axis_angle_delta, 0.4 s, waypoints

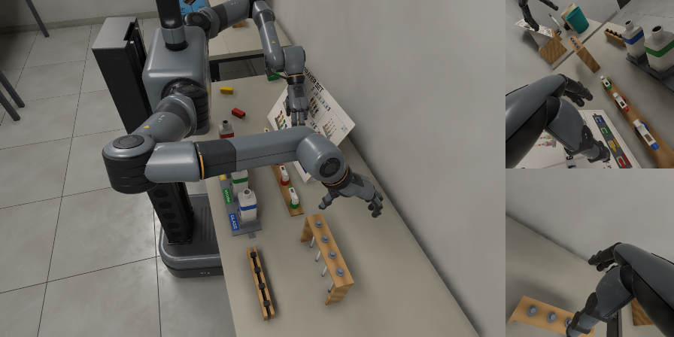R 472 -468 1083, -1 -1 -100, 100 0 -1, 96, tips 17 -13 122, 29 106 123, 6 107 125, -18 107 121. L 420 -29 973, 0 0 -100, -14 99 0, 82, tips 16 3 124, 28 -95 125, 6 -96 125, -13 -40 67. Base. Camera 204 -872 1720, 5 64 -76, 100 -8 0

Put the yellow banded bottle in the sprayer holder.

right position: -0.1 0.0 0.0; thumb: 0.0 0.0 0.0; index: 0.0 0.0 0.0; middle: 0.0 0.0 0.0; ring: 0.0 0.0 0.0
left position: 0.0 0.8 0.7; gripper: 8.2; thumb: 0.0 0.0 0.0; index: 0.0 0.0 0.0; middle: 0.0 0.0 0.0; ring: 0.0 0.0 0.0
base: 0.0 0.0 0.0
